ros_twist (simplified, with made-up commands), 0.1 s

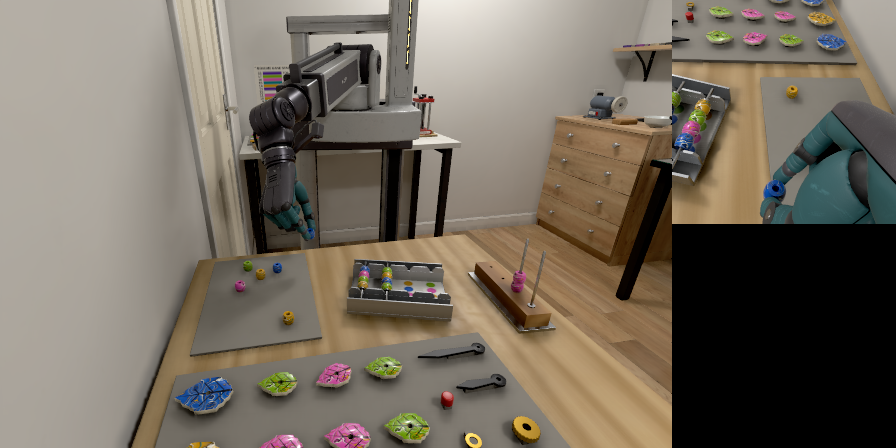R 627 -88 87, -8 44 -89, 93 -29 -23, 0, tips 15 33 121, 16 61 122, 7 32 73, -8 28 67, -17 30 58. Camera 1247 -14 372, -92 -3 -40, -2 100 -2

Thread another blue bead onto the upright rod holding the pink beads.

twist: {linear: {x: 0.039, y: 0.145, z: 0.045}, angular: {x: -0.07, y: 0.27, z: -0.40}}
gripper: {position: 0.000}
thumb: {thumb_x: 0.000, thumb_y: 0.000, thumb_z: 0.000}
index: {index_x: 0.000, index_y: 0.000, index_z: 0.000}
middle: {middle_x: 0.000, middle_y: 0.004, middle_z: -0.015}
ring: {ring_x: 0.000, ring_y: 0.000, ring_z: 0.000}
little: {little_x: -0.004, little_y: 0.012, little_z: -0.018}
